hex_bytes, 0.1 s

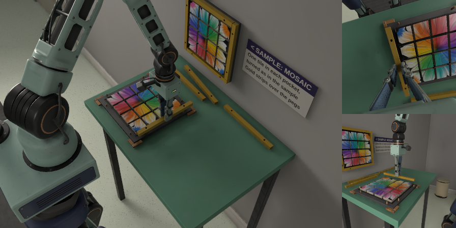R -19 971 849, 0 100 0, -61 0 79, 15. Base. Camera 1035, 0 75 66, 100 0 0

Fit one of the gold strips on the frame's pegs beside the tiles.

80580A808800800800FFD800800800
